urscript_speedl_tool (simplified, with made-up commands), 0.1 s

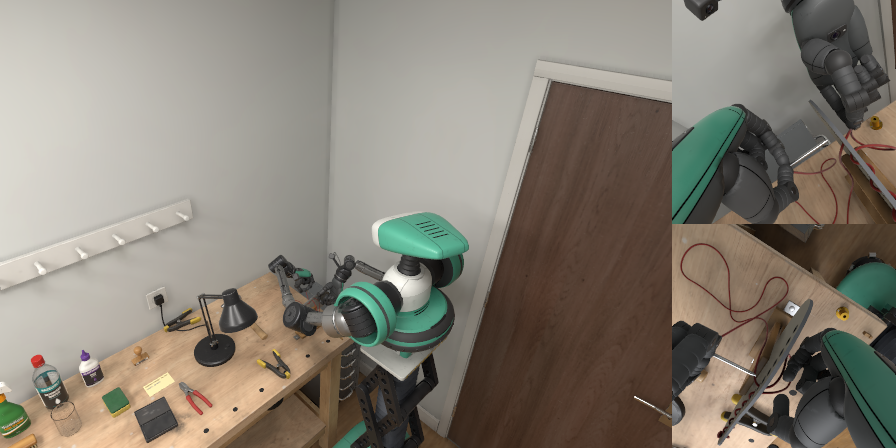R -34 1244 1379, -76 37 -53, 27 93 27, 6, tips 17 32 107, 18 63 108, 7 43 74, -10 40 66, -21 39 59. L -89 1243 1448, 13 99 -3, -76 9 -64, 0, tips 18 -38 107, 19 -51 108, 6 -45 63, -11 -43 56, -22 -42 51. Base. Camera 1406, 2 52 85, 100 -3 0

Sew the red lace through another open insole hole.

right: speedl(in_tool([0.000, 0.000, 0.000, 0.00, 0.00, 0.00]), a=5)
right: rq_move(237)
right: set_thumb([0.000, 0.000, 0.000])
right: set_index([0.000, 0.000, 0.000])
right: set_middle([0.000, 0.000, 0.000])
right: set_ring([0.000, 0.000, 0.000])
right: set_little([0.000, 0.000, 0.000])
left: speedl(in_tool([0.034, -0.006, 0.008, 0.00, 0.00, 0.00]), a=5)
left: rq_move(255)
left: set_thumb([0.000, 0.000, 0.000])
left: set_index([0.000, 0.000, 0.000])
left: set_middle([0.000, 0.000, 0.000])
left: set_ring([0.000, 0.000, 0.000])
left: set_little([0.000, 0.000, 0.000])
set_base([0.000, 0.000, 0.00])
